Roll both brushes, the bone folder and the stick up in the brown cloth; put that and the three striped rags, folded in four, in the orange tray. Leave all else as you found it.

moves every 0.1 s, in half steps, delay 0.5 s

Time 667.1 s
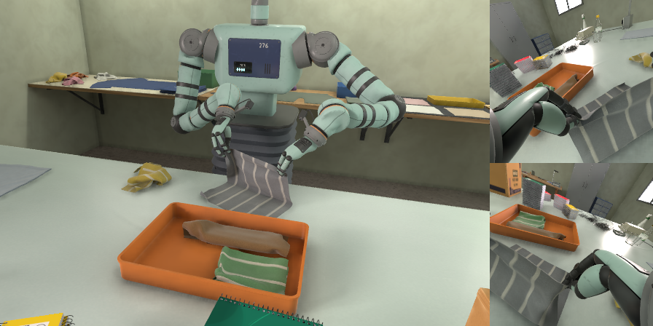C522 R486584487532592478437504423000t506544599i517533600m504547607e438579559 L526584454468590531564496577000t512460601i518458605m504455605e615547501

R480530478506496500500 L485530480501498491500
R481530480508498499500 L486530482501498493500
R482532482507498497500 L487530484501496493500
R483534481506496498500 L487534484501496491500
R483534481506496500500e480486482 L487532484501498491500
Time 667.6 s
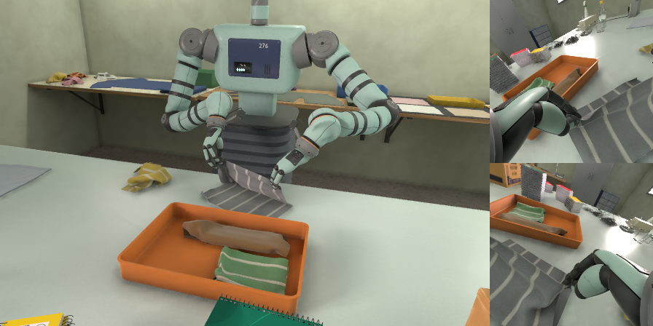C522 R480591479535593484438510422000t506544599i517533600m504547607e430576554 L521591448474591533562490578000t512460601i518457605m504455605e606550496

R484530483506496500500 L489528485501498491500
R484526483506498500500 L489524483501498491500
R483522481506498500500 L486520482501500491500
R485516485506498498500 L489516483500500494500
R487512488504498498500 L491510489500500494500
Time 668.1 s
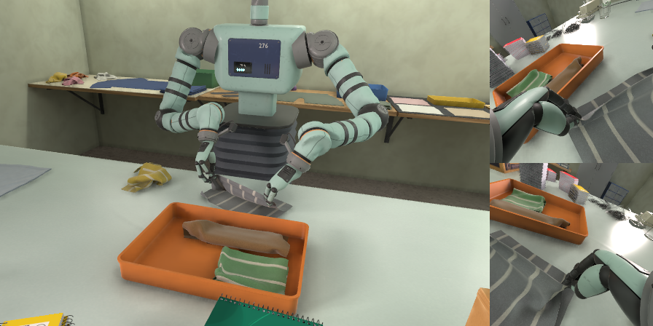C522 R476601473536593492441516421000t507544599i517533600m504547607e426573550 L517601442480592534559484579000t512460601i518457605m504455605e598553492

L495502493
hold
R499498503
hold
hold
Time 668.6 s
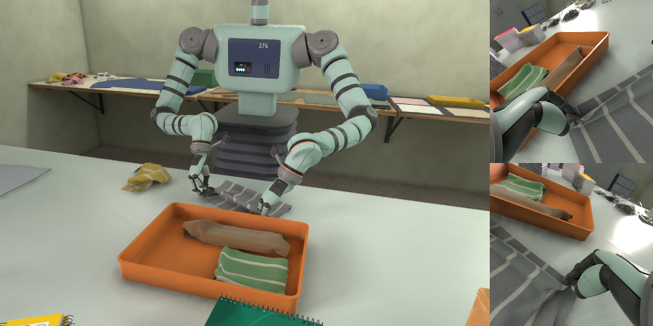C522 R472608467538593498443522421000t507544599i517533600m504547607e423570546 L514609437486592536557478579000t512460601i518457605m504455605e589554488

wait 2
R500498504497500503500t510521487i499490494 L503496503494500502500t505474484i497522487
R500498504496500506500t509514492i500496497m500488493 L503496503490498506500t504482490i498516491m500509495
R500498506493500509500t507498501i501507503m500496497 L503496503486498508500t502498499i499503497m500501498
R502498506489498511500t506487505i501516505m501502499 L504496505482500509500t501510503i500494500m500496500
R502498506489498511500t507485505i501517505m502502499 L503496507481500512500t501512503i500493500m501495500
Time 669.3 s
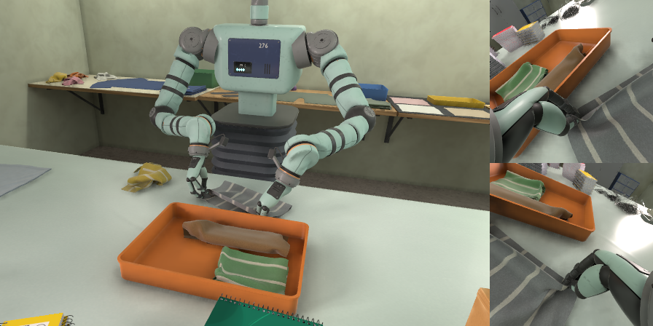C522 R471609466538593499443522421000t507544599i517533600m504547607e423570545 L513609436488593535557477579000t512460601i518457605m504455605e587554487

R502496506489500511500t508482506i501519505 L502496506479500513500t501512503i500494501m501496500e516524534
R502496504489500511500t509484504i501515503m500500498 L502496506479500511500m501498500
R502498504489500509500t503495501i500504500m500500499 L500498506482500509500t500501500i500499500
R502498504490500508500t499501500i500498500 L500498506486500508500t500499500i500501500
R501498502494500507500t498504500i500496500m500500501 L500498504490498506500
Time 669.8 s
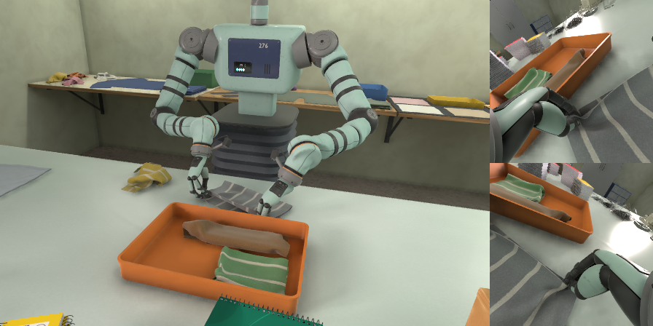C522 R471610466531595493442513419000t506542600i517537602m503550606e423571546 L514609436481595524558491581000t512464603i518453605m503453605e591556491

Rt499510497i500495498m500499500 L501498502
Rt501517494i499490496m500495498
Rt501516494m500495498
Rt500508498i500496499m500497499
R499496503t500505498
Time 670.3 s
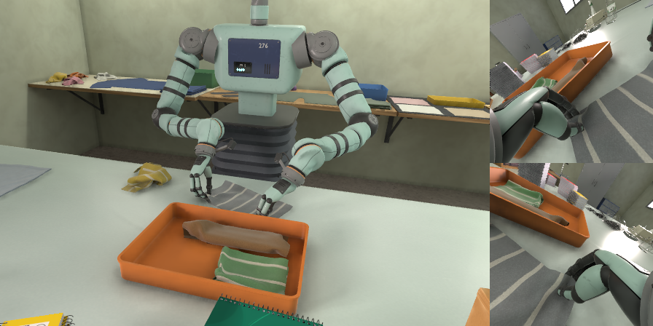C522 R471609467523596485442501419012t514526605i518552606m504549604e424572548 L514609437472596509558509581009t513472604i518450605m504450605e595561499

Rt500503499i500498499m500500501
Rt500501500i500499500m500501501
Rt500499500
Rt500498500i500500501m500501500 Lt500502500i500498500m499498500
Rt500496501i500502500m500503500 Lt500507500i500493500m499494500
Rt500491502i500506501m500507501
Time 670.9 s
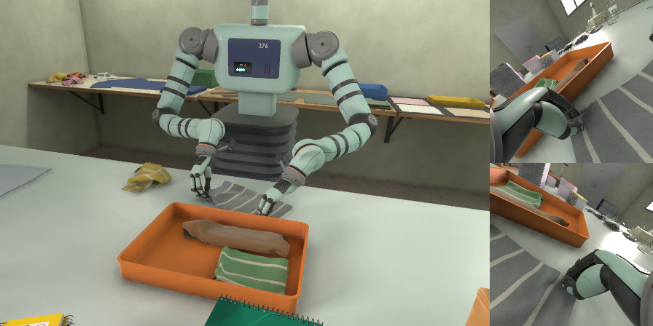C522 R471609467522596484442500419000t513536603i518548604m504547605e424572548 L514609437472596507557511581009t513471605i518450605m504450605e595562500

Rt500487502i500509501m500509501 Lm500496500
Rt500489501m500508501 Lt500502500
Ri500505500m500505500
hold
hold
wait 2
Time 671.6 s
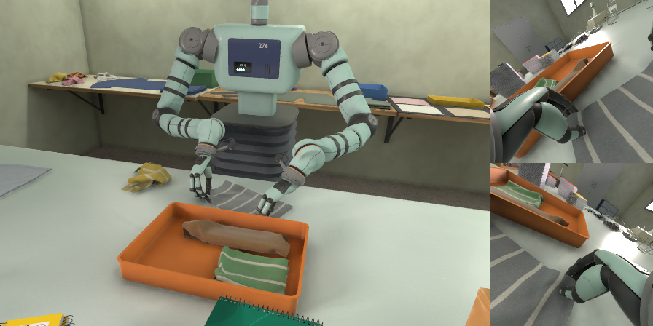C522 R471609467522596484442500419016t513526605i518554606m503554605e424572548 L514609437472596507557511581021t512478605i518444605m503444605e595562500

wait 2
R497498499499500503500 L498496501493500503500
R492498497498502505500 L495496498486500508500
R490498496497504508500 L494496496480500510500
R489498494495504509500 L494498496477500512500
R485498491493504509500 L494498496475500513500
R483498490493504509500e496494491 L491496495476498510500
R483498490495504509500e494492490 L491496493478498509500
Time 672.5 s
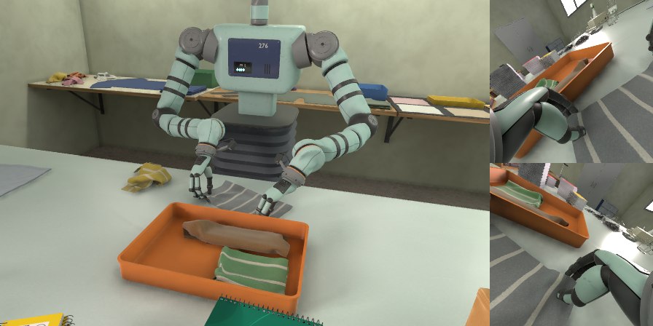C522 R471610466521596484442499419024t513521605i518558605m503558605e424572548 L514609436471595505557513581022t512478605i518443605m503444605e595562501

R481498491495502509500 L491496495482498508500
R481494491496500506500 L491492495489498505500
R483490490495498504500 L493486494494498502500
R480482489495496504500 L493470494498496501500m500499500
R480472489497492503500 L494458496500492500500
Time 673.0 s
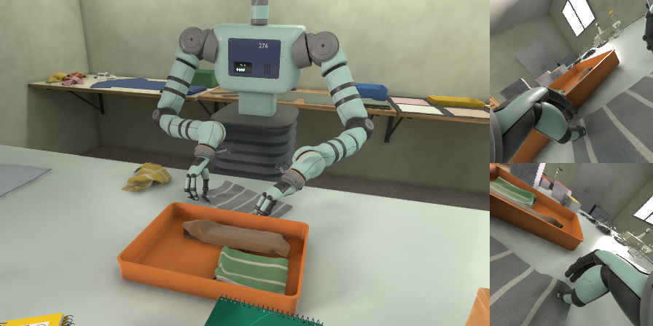C522 R467610464513597479439491421024t513521605i518558605m503558605e424571547 L512609434461591486554535576022t512478605i518443605m503444605e595566507

R486468493496488502500 L497458499500492500500
R493466499498486501500t500498500i500502500m500502500 L501460502502492499500t500502500i500498500m500497500
R497462503500482500500t500492500i500507500m500507500 L506462504506490498500t500508500i500492500m500492500
R501460502501478497500i500507500m500507500e461472490 L510464509509488496500t500509500i500491500m500492500
R501458502501476497500e458468487 L514466514511488495500m500494500
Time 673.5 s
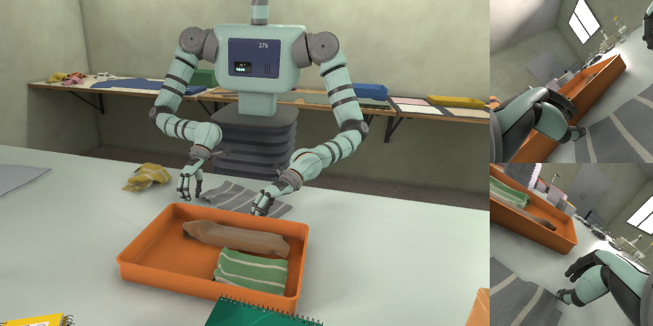C522 R462608460507597475440484421024t513521605i518558605m503558605e421569545 L509606432458588477551544574022t512478605i518443605m503444605e592569510

R502458504501474497500e459468491 L516466513514488497500
R502460504502476495500i500501500e462466492 L516470513514490497500
R501464502502478495500 L514474514513492495500
R501470502501482497500 L513478512511492495500
R502478504501486497500 L510484509507494497500
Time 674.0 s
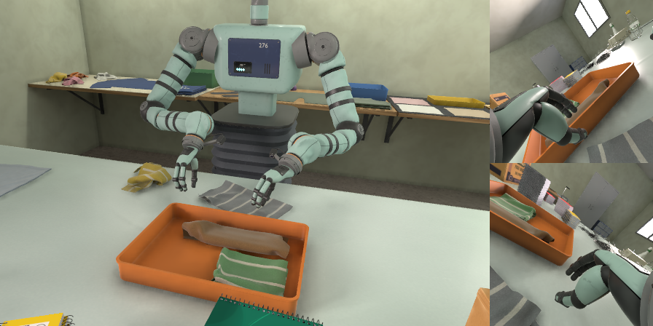C522 R460599459511596475454483413035t513516605i518563606m503563605e413564543 L511596432462589477544540580034t512484605i518437605m503437605e589571513

R501488502 L505492507504498498500
L502496504
hold
hold
hold
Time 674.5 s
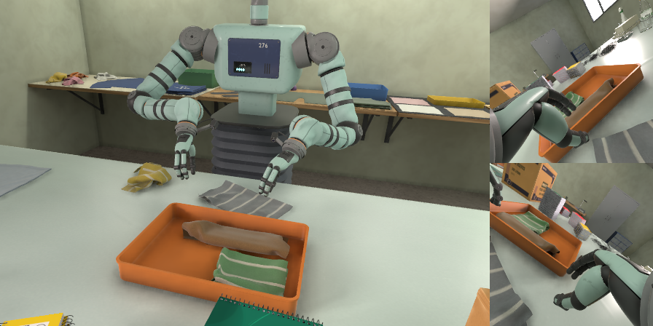C522 R460589460519596480473485405039t513513605i518565605m503565605e404556542 L515589435467593485538528588040t512487605i518434605m503434605e589572514

hold
hold
hold
R503498501
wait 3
R501496497500494500500t500495500i500505500m500505500 L500496511502494499500t500505500i500495500m500495500
R504496494500490500500t500492500i500508500m500508500 L502496521506490498500t500507500i500493500m500492500
R507496491502486499500 L504498531508486499500
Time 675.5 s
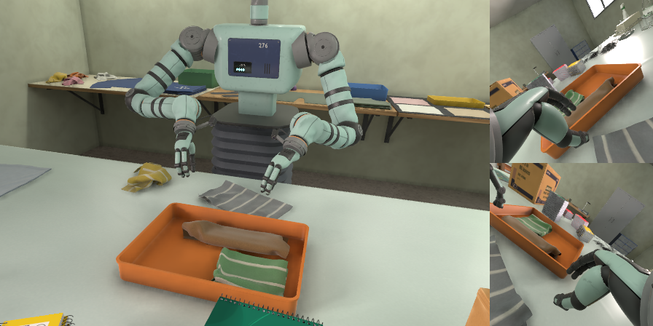C522 R461588460520596481475486404039t513513605i518565605m503565605e403555541 L516588436468594486537526589040t512487605i518434605m503434605e589572514

R512496487502482499500 L504498537508482499500
R514496486502480499500 L505496539508480499500m500499500
R515496485502478499500 L504496542508478499500
R517496484502476499500 L503498544509476496500
R518496486502474499500 L503498544509474496500
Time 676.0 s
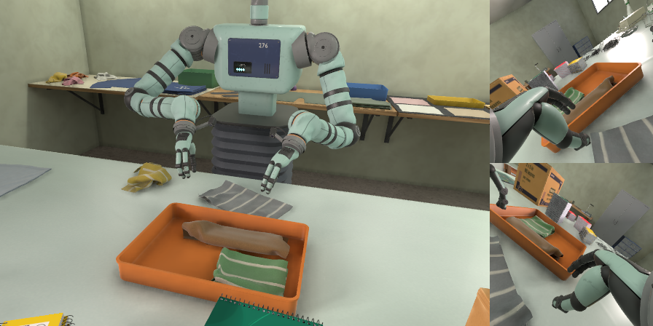C522 R462588458521596482480486403050t513508605i518571606m503571606e402554540 L516588439469594487533523592050t512492605i518429605m503429605e588573516

R519496488501474497500 L502496542508474499500e471512534
R521496487502474499500 L502496540508474499500e485506521
R522496491502476499500 L501498534506476500500e491504515
R523496493502476499500t500497500i500503500m500503500 L499498529504476500500t500503500i500497500m500497500e489502511
R524498496502476499500t500494500i500505500m500506500 L496500528504476500500t500506500i500494500m500495500e488502507
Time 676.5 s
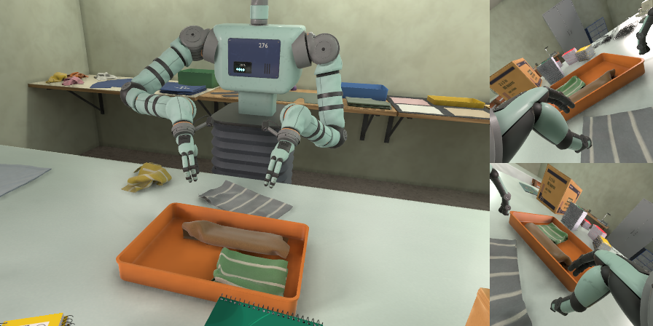C522 R466588454524596489501488401055t513506605i518573605m503573605e401548535 L517588450473596488513515598054t512494605i518427605m503427605e581578527

R524500496502476499500t500495500i500505500m500505500 L495502526503476501500m500495500e488502507
R527502498503476501500 L493504525502476499500e485504506
R530504499503476501500 L491504525502476499500e481502506
R530506499503474501500 L490506523503476501500e479502507
R530508499503474501500 L492510523503476501500e478502509
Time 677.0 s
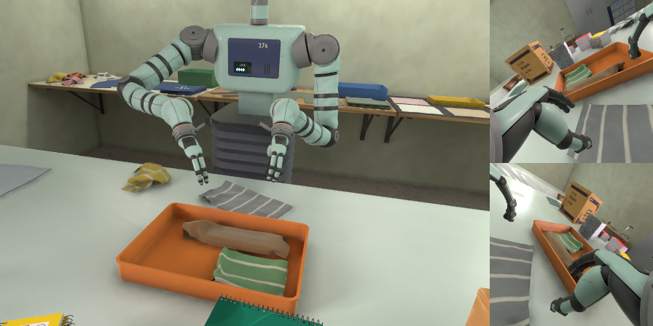C522 R472588451527596497525490404058t513504605i518575606m503575605e402542528 L517588459476596488488509599057t512495605i518426605m503425605e576580534

R530510500503474501500 L491512521503474501500e469502515
R530510500503474501500e526490474 L489512520503474501500
R530512500500474500500e529494475 L486514519502474499500
R529514501501474502500e532504478 L487514516502474499500
R527518502503474501500e535512481 L488518513503474501500e468500511
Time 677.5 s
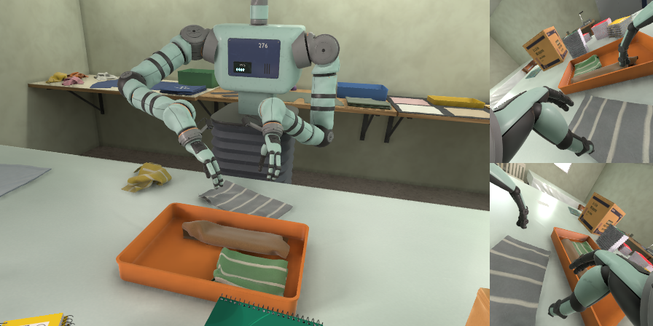C522 R479590450526596505545492411066t512500605i518579606m503578605e405538521 L515590465478596485468508594066t512500605i518422605m503421605e571581536

R528524504503472501500 L489524511501474502500e477498501
R528532504501472502500 L489532509501472502500e480498498
R526538505501474502500 L491540510501474502500e483498496
R518540506501482502500 L494540507501482502500e499500487
R509538505 L497538503e513500479
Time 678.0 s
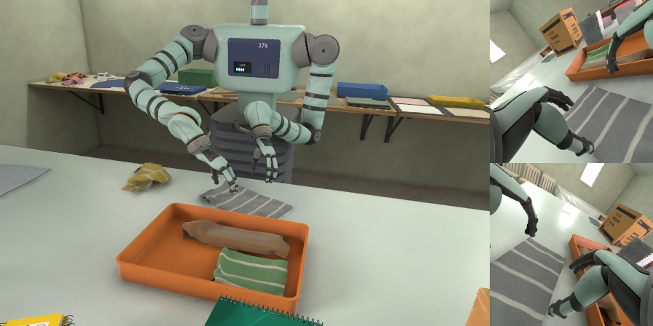C522 R487595450522597513568494427066t512500605i518579606m503578605e413537514 L512595470482597482443505582066t512500605i518422605m503421605e561581542

R503532503 L501534502e515500483
R501526502 L501526502e511500491
R499514503 L501512502e504500494
L501502502e501500497
Le499500498
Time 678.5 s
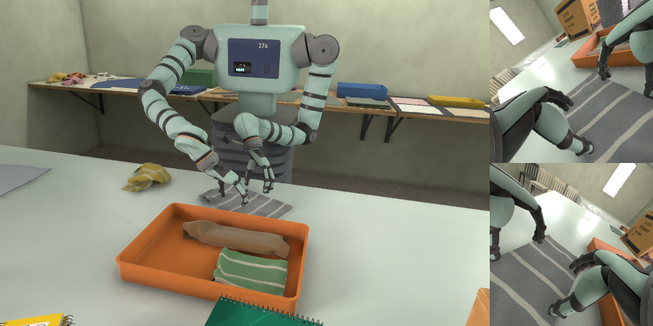C522 R493605451518596520582496443066t512500605i518579606m503578605e424543511 L509605472485597479427504568066t512500605i518422605m503421605e558581541

hold
hold
hold
L503498501
hold
hold
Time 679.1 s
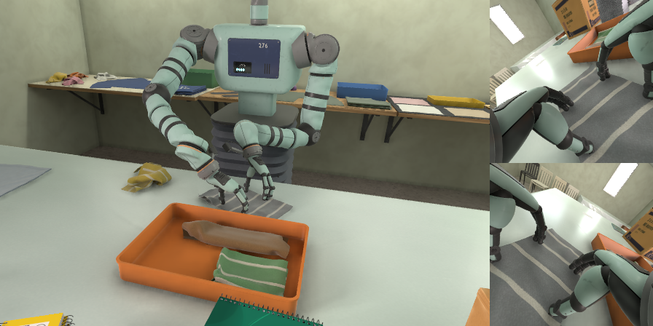C522 R493611451518597519582496443066t512500605i518579606m503578605e427546512 L509610472485597479427503568066t512500605i518422605m503421605e560581539

hold
R501498502
R501500502 L501500502
R503500501
hold
R502498504 L500498500
R502500504 L500500500
hold
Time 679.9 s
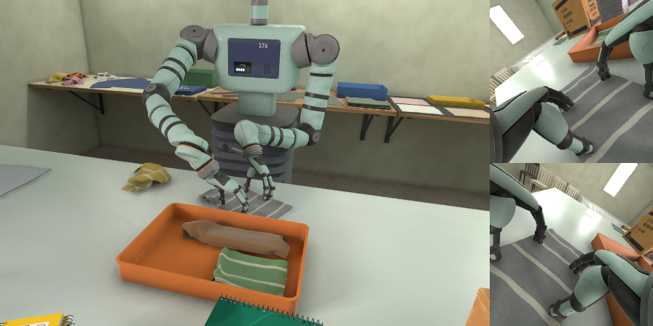C522 R493611451518597519582496443066t512500605i518579606m503578605e427546512 L510611472485597479427503568066t512500605i518422605m503421605e560581539

R501500502
Lt501500500
L500500500
R502502504
hold
hold
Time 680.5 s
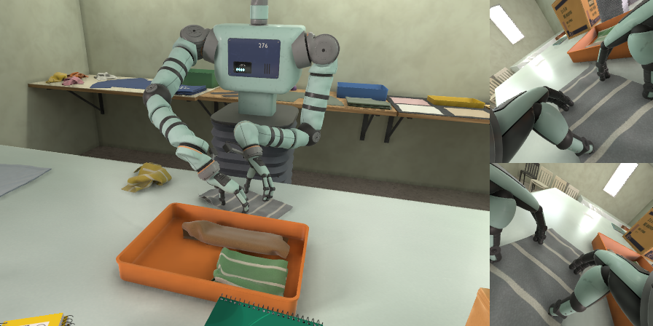C522 R493611451518597519582496443066t512500605i518579606m503579605e428546512 L510611472485597479427504568066t512500605i518422605m503421605e560581539

hold
Rt500501500 Lt500499500i500501500m500501500
Rt501514501i500491501m500495500 Lt500484500i499510500m500506500
Rt502529498i499481500m500490499 Lt501469498i499520500m500511500
Rt502540493i499475497m500485498 Lt502460492i499526497m500515498
Rt502534490i499478495m500485498 Lt502468490i500523495m500517497
Rt501522491i500481494m500482498 Lt501483493i500515495m500516498
Rt500504498i500492498 Lt500501501i500504499m500510500
R499498503t499498501i500496499m500494500 Lt499505503i500502500m500504501
Rt499488504i500505501m500505502 Lt499514505i500494502m500495502
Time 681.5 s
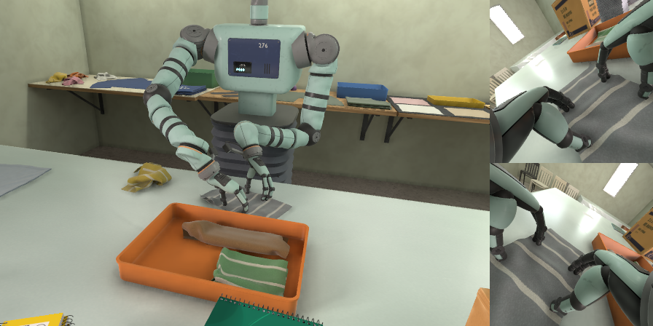C522 R493611452518597519582496443050t514510605i518570606m503575605e428546512 L510611472485597479427503568046t513488605i517431606m503426605e560581539

Rt498476505i501515502m500513502 Lt499523505i500484503m500487502
Rt498474504i501518502m500515502 Lt499524503i500482502m500486502
Rt499481502m500515502 Lm500487501
Rt500488501m500512502 Lt499510500m500490501
Rt500492500m500509501 Lt499506500m500492501
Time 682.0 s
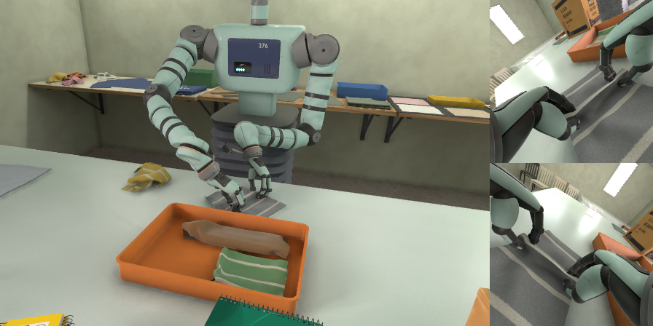C522 R493612452518597519582496443002t515537599i517551603m504554603e428547512 L510611471485597479427503568004t514464600i517449603m503445603e560581539

hold
Lt500503500m500497500
Rt499498500m499501501
Rt499504500i500497500m499496500 Lt500496500i500503500m500504500
Rt499505500m500495500
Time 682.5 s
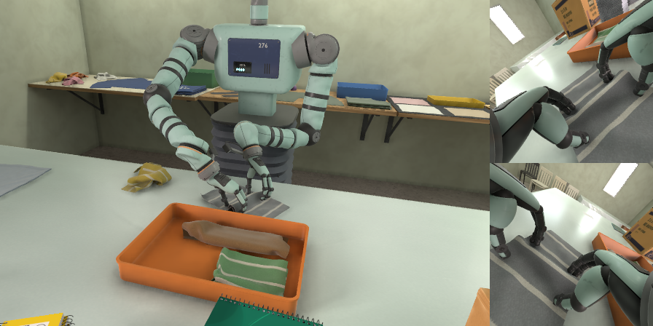C522 R493611452518597519582496443046t513511604i518569605m504570605e428546512 L510611472485597479427504568046t513490604i517431605m503430605e560581539

Lm500505500
Rm500495500 Lt500499500m499500500
Rt500513499i500492500 Lt500486498i500510499m500505499
Rt502527494i499483497m500492499 Lt502472493i500519496m500509498
Rt503534489i499477494m500489498 Lt503465489i500523494m500513498
